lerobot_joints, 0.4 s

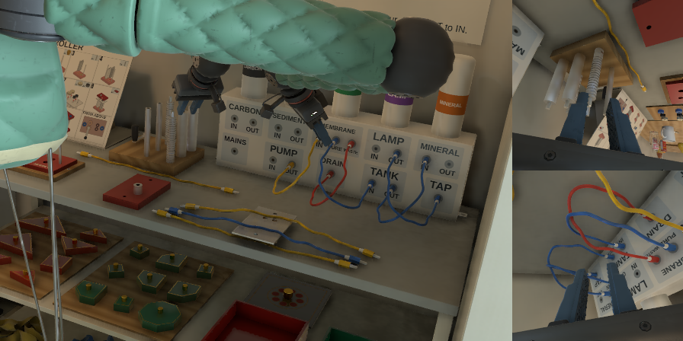R joints 86 36 -105 114 41 -76 106, 783 -74 1055, 60 -6 -80, 24 96 11, 23. L joints 96 36 -121 126 -106 105 -4, 574 217 1053, 7 64 -77, -100 10 0, 23. Torso joints 853. Base. Camera -172 -1197 1535, 53 77 -37, 84 -53 9
{"right_j1.pos": 86.1, "right_j2.pos": 35.7, "right_j3.pos": -105.3, "right_j4.pos": 114.1, "right_j5.pos": 40.9, "right_j6.pos": -75.9, "right_j7.pos": 106.2, "right_grip.pos": 21, "left_j1.pos": 96.4, "left_j2.pos": 36.1, "left_j3.pos": -120.8, "left_j4.pos": 126.4, "left_j5.pos": -105.7, "left_j6.pos": 105.0, "left_j7.pos": -3.5, "left_grip.pos": 21, "t1.pos": 853.2, "forward.pos": 0.0, "left.pos": 0.0, "turn_left.pos": 0.0}

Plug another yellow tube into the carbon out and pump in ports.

{"right_j1.pos": 83.5, "right_j2.pos": 26.9, "right_j3.pos": -104.7, "right_j4.pos": 113.7, "right_j5.pos": 42.0, "right_j6.pos": -90.8, "right_j7.pos": 120.1, "right_grip.pos": 27, "left_j1.pos": 95.7, "left_j2.pos": 46.6, "left_j3.pos": -124.2, "left_j4.pos": 132.0, "left_j5.pos": -105.5, "left_j6.pos": 105.2, "left_j7.pos": 4.3, "left_grip.pos": 27, "t1.pos": 855.3, "forward.pos": 0.0, "left.pos": 0.0, "turn_left.pos": 0.0}
